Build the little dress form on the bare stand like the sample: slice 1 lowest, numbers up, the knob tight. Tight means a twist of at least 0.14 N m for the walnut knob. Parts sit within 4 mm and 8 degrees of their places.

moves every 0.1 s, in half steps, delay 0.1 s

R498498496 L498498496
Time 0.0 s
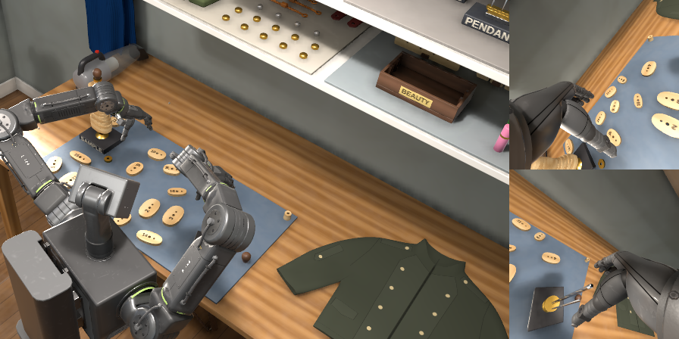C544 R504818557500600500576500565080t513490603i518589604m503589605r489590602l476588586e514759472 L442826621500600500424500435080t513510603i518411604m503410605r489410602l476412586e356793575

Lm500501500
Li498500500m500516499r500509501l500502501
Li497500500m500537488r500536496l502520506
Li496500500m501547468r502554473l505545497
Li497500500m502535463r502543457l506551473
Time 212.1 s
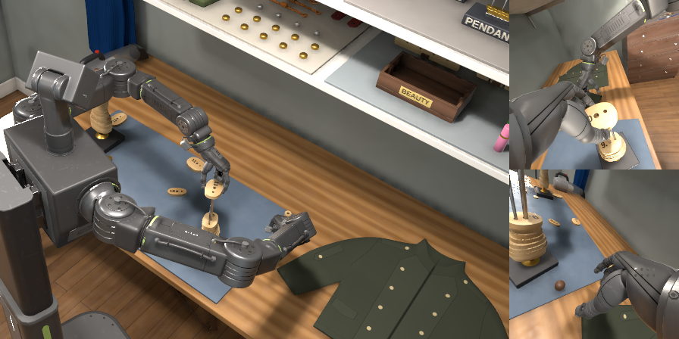C544 R552852545476597499497500600044t513500605i513578606m506536562r492534555l482533550e522784469 L506816557491592461403500522029t513490605i512433605m505462553r492464547l482465543e428779628

hold
hold
hold
R494498501
L495498503
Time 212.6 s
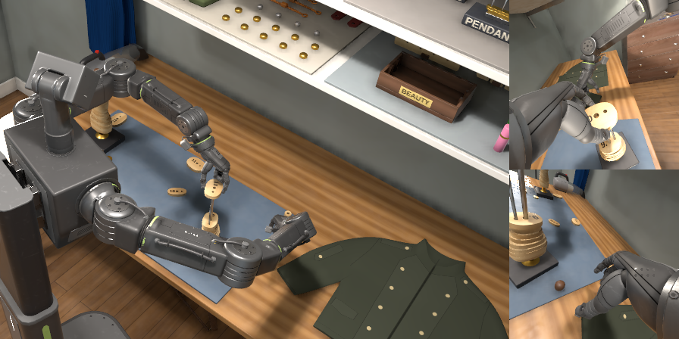C544 R552852545476597499497500600044t513500605i513578606m506536562r492534555l482533550e522784468 L506816557491592461403500522029t513490605i512433605m505462553r492464547l482465543e428778628

hold
hold
hold
hold
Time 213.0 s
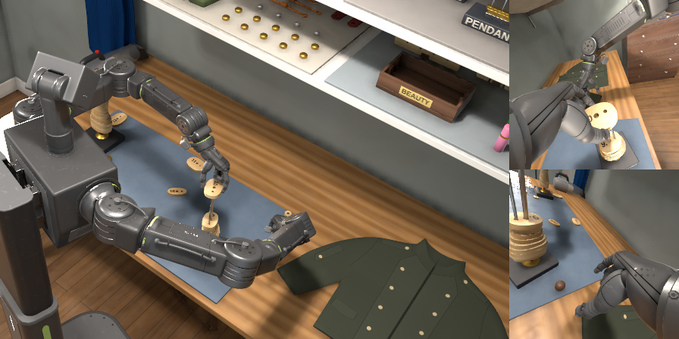C544 R552852545476597499497500600044t513500605i513578606m506536562r492534555l482533550e522784468 L506815558491592461403500522029t513490605i512433605m505462553r492464547l482465543e428778628

L497500499
L497502499498502501500
L495504498498504501500
L495506498
L495510498498502501500
L496512500
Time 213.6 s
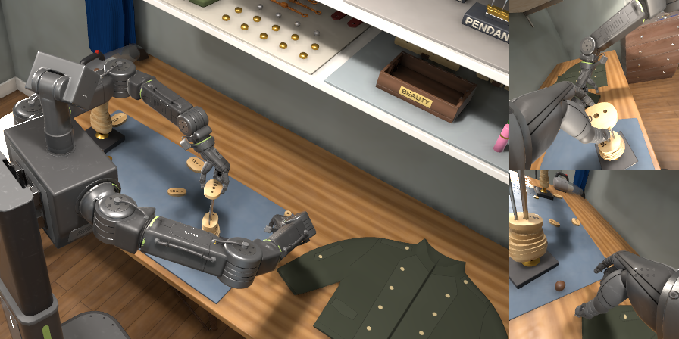C544 R552852545476597499497500600044t513500605i513578606m506536562r492534555l482533550e522784468 L505816557490591460403500524029t513490605i512433605m505462553r492464547l482465543e428779628

L496514500
L497514499
L497514499
L497514499
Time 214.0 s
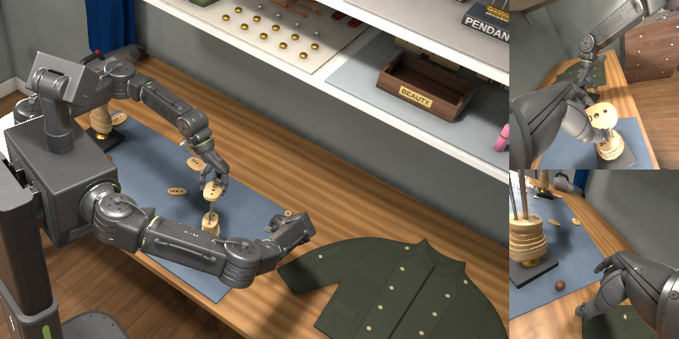C544 R552852545476597499497500600044t513500605i513578606m506536562r492534555l482533550e522784468 L505818557489591460403499524029t513490605i512433605m505462553r492464547l482465543e428781628

L496514500
hold
hold
Lt499484498i503517497
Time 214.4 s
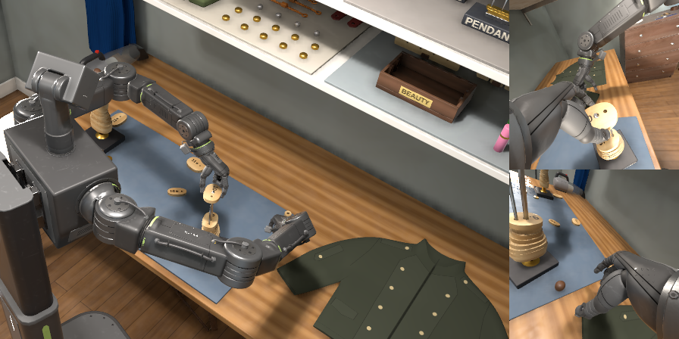C544 R552852545476597499497500600044t513500605i513578606m506536562r492534555l482533550e522784468 L505821557490591460403499524029t513490605i512433605m505462553r492464547l482465543e428782628

hold
hold
L498508501t501482497i501518497
L498518501497502499500t502480497i501520496
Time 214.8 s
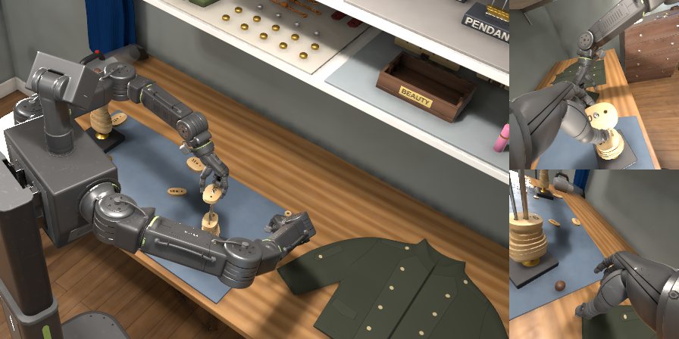C544 R552852545476597499497500600044t513500605i513578606m506536562r492534555l482533550e522784468 L505821557490591460403499524029t511490605i513433605m505462553r492464547l482465543e428782628

L498530501t503479497
L496534502
L496538500t502480497i502519497
L496538500
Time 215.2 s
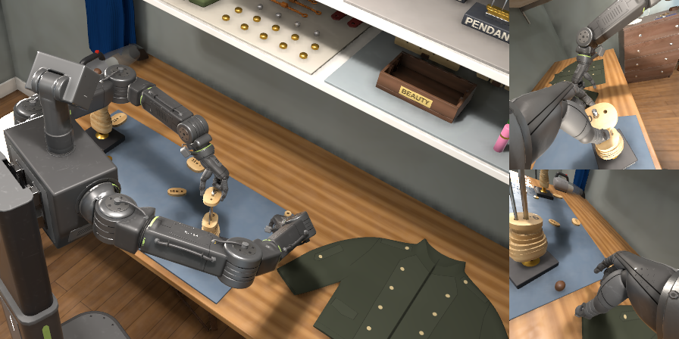C544 R552852545476597499497500600044t513500605i513578606m506536562r492534555l482533550e522784468 L505825557489591459403500525029t513490605i512433605m505462553r492464547l482465543e428785628

L497542499
L497548499t501482497i502518497
L497558499
L496564502
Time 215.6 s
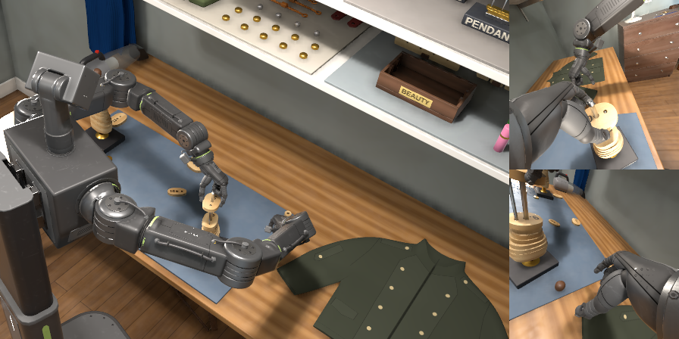C544 R552852545476597499497500600044t513500605i513578606m506536562r492534555l482533550e522784468 L505831557489590459403500525029t513490605i512433606m505462553r492464547l482465543e427789627

L496566500t501483497i502517497
L496562500t501483498i502516497e500528491
L496554500t501484498
L496542500
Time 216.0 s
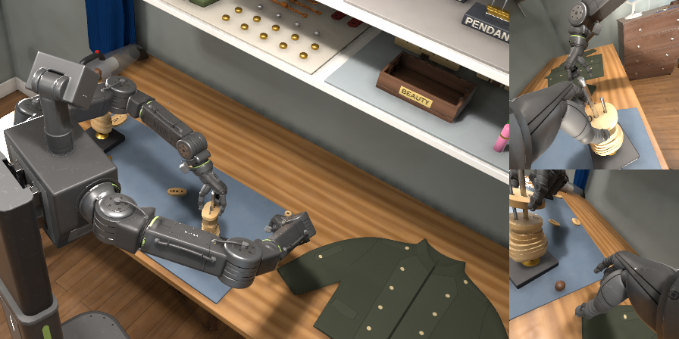C544 R552852545476597499497500600044t513500605i513578606m506536562r492534555l482533550e522784468 L505841557489590459403500525029t513490604i513433605m505462553r492464547l482465543e427794626

L496530500t502483497i502517497
L498520501t501486498i501513498
L497512499t500495500i500504500
L497506499t500501500i500499500
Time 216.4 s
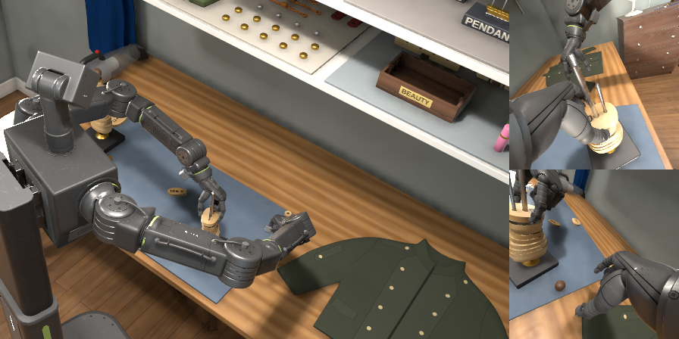C544 R552852545476597499497500600044t513500605i513578606m506536562r492534555l482533550e522784468 L505847557489590459403500525029t513490604i513433605m505462553r492464547l482465543e427797625

Lt500501500i500499500
Lt500502500i500498500
Lt500502500i500498500
Lt500505500i500494500m500500502r500501501l500501501
Lt500504500i500495500m500501505r500502503l500500502
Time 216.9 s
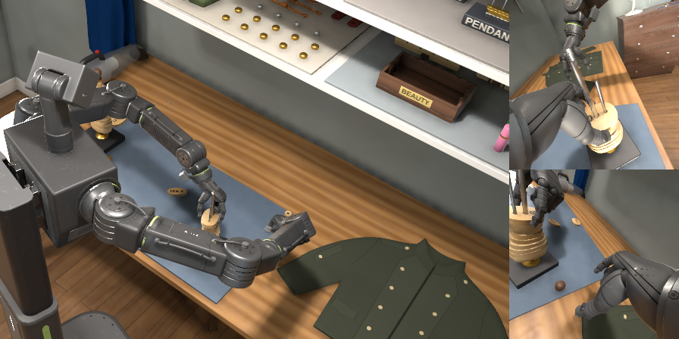C544 R552852545476597499497500600044t513500605i513578606m506536562r492534555l482533550e522784468 L505848557489590459403500525034t513493604i513430605m505462553r492464547l482465543e427797625

Lt500502500m500502506r500501505l500501503
L496498502t500502500i500497500m500501506l501502505
L500490513t500506500i500494500m500500505r500500502
L503482530r500500502l500500502
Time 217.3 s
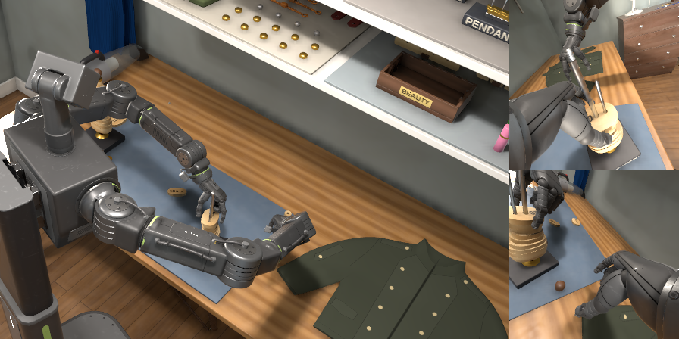C544 R552852545476597499497500600044t513500605i513578606m506536562r492534555l482533550e522784468 L505848557489590459403500525039t513497604i513425606m505464559r492466551l482466546e427797625

L504476557500496500500l500500501
L502476583500492500500t500501500r500500502l500500502
L491498608500482500500l500500501
L478522622502474499500r500500502l500500501
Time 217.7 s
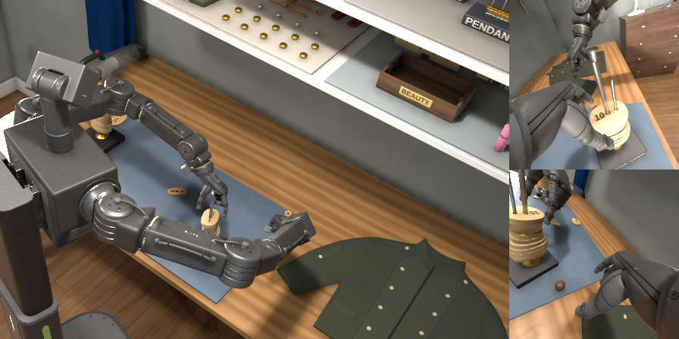C544 R552852545476597499497500600044t513500605i513578606m506536562r492534555l482533550e522784468 L506845564490590459403500523048t513502604i512420606m505464562r492466553l482467549e425796627

L464550627502466499500e424512540
L455566625502460499500e420516537
L450570625500456500500
L446570626500454500500
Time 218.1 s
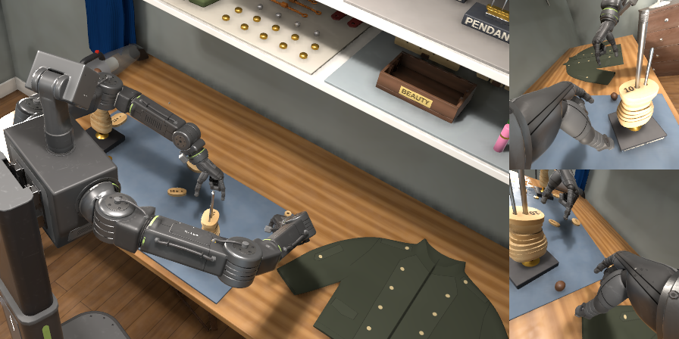C544 R552852546476597499497500600044t513500605i513578606m506536562r492534555l482533550e522784468 L503851583497591458400500508047t513502604i513420606m505464562r492466555l482467550e414797634

L445562628501452502500
L445556633503450501500
L446548634503448501500
L445542637503448501500
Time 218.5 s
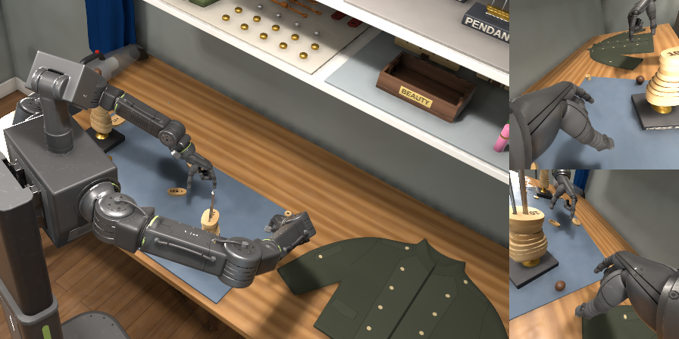C544 R552852545476597499497500600044t513500605i513578606m506536562r492534555l482533550e522784468 L496861603507591458402500482047t513502604i513420606m505464562r492466555l482467550e400800638

L446534639502448499500e431508508
L446530639502450499500
L447526641502452499500
L449526640503454501500
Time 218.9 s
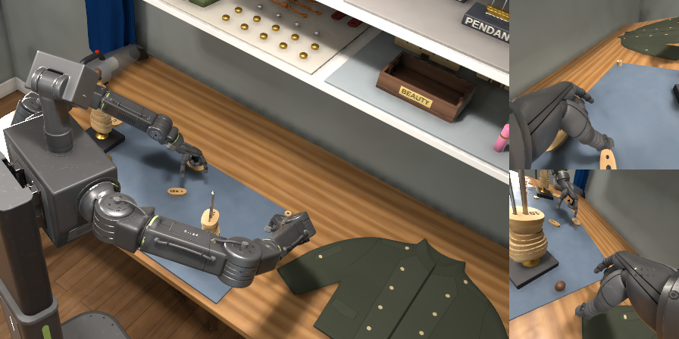C544 R552852546476597499497500600044t513500605i513578606m506536562r492534555l482533550e522784468 L488867625518591463410500456047t513502604i513420606m505464562r492466555l482467550e389802639

L451526639503456501500
L455526634503460501500
L462530619500466500500
L474532599500474500500
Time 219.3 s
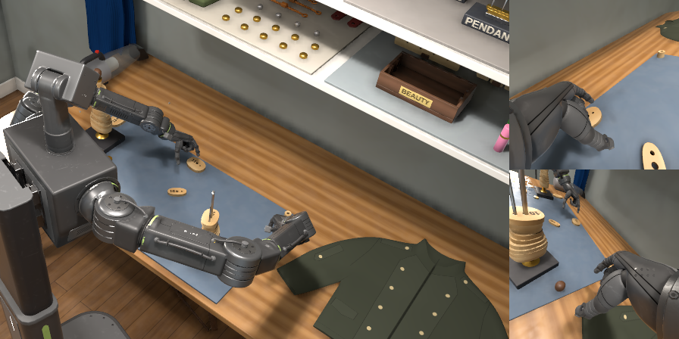C544 R552852546476597499497500600044t513500605i513578606m506536562r492534555l482533550e522784468 L482871647526591468423500436047t513502604i513420606m505464562r492466555l482467550e382803640

L488534570502482499500
L499534544e529508495
L504524520e528506496
R497498499 Le520502498
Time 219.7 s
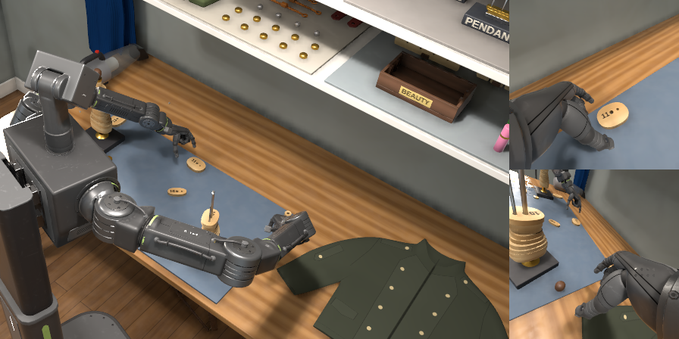C544 R552852546476597499497500600044t513500605i513578606m506536562r492534555l482533550e522784468 L479877660530591471431500428047t513502604i513420606m505464562r492466555l482467550e384805639

hold
hold
hold
hold
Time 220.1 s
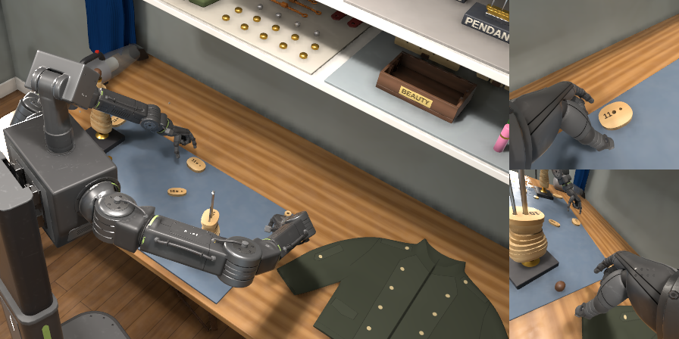C544 R551852546476597499497500600044t513500605i513578606m506536562r492534555l482533550e522784468 L480878661530591472431500427047t513502604i513420606m505464562r492466555l482467550e385805639

hold
hold
L500498496
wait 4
L504504495
L514510492
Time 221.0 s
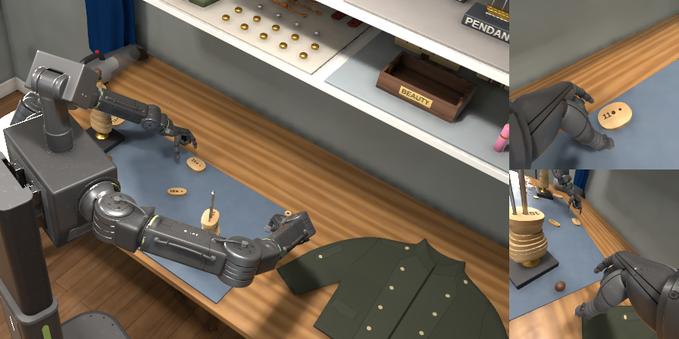C544 R551852546476597499497500600044t513500605i513578606m506536562r492534555l482533550e522784468 L480878661530591472431501427047t513502604i513420606m505464562r492466555l482467550e385805639

L529520486498500501500
L541528482
L542538481
L539542483
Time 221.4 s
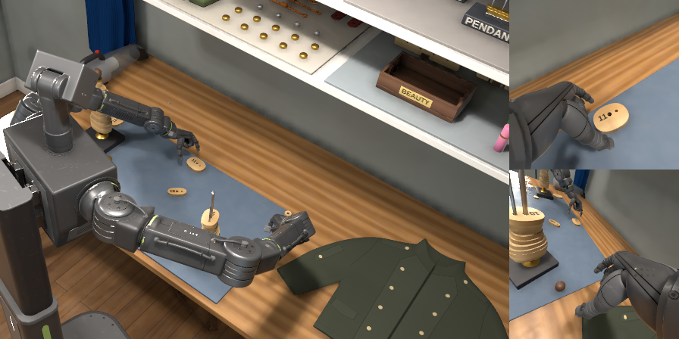C544 R551852546476597499497500600044t513500605i513578606m506536562r492534555l482533550e522784468 L484881659530591472431500427047t513502604i513420606m505464562r492466555l482467550e390807637

L527544487
L514540492
L504532495
L499524498
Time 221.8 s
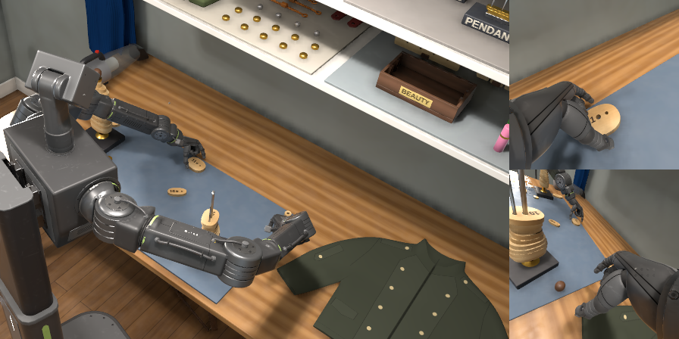C544 R552852546476597499497500600044t513500605i513578606m506536562r492534555l482533550e522784468 L489888657529591471431499427047t513502604i513420606m505464562r492466555l482467550e397811634

hold
hold
hold
Lt500497500i500502500
